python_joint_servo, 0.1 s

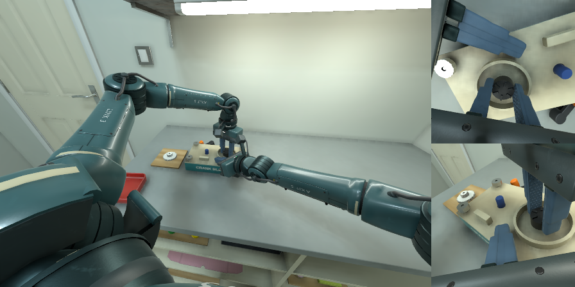R joints 88 -14 -111 67 -98 6 -163, 451 323 65, 18 89 -43, 98 -21 -2, 0. L joints 113 50 -123 86 -74 76 30, 512 325 70, 1 -1 -100, 0 100 -1, 31. Torso joints 333. Base. Head 39 34. Camera 97 54 440, 65 52 -55, 62 -78 0
right.servo_j([1.538, -0.245, -1.938, 1.166, -1.715, 0.104, -2.849])
right.gripper.move(0.000)
left.servo_j([1.970, 0.879, -2.140, 1.504, -1.292, 1.331, 0.515])
left.gripper.move(0.031)
torso.move(0.333)
base.move(0.000, 0.000, 0.000)
head.move(0.673, 0.589)

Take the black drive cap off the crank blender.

right.servo_j([1.535, -0.261, -1.964, 1.150, -1.634, 0.125, -2.913])
left.servo_j([1.965, 0.876, -2.139, 1.492, -1.285, 1.333, 0.505])
left.gripper.move(0.000)
torso.move(0.332)
head.move(0.671, 0.588)
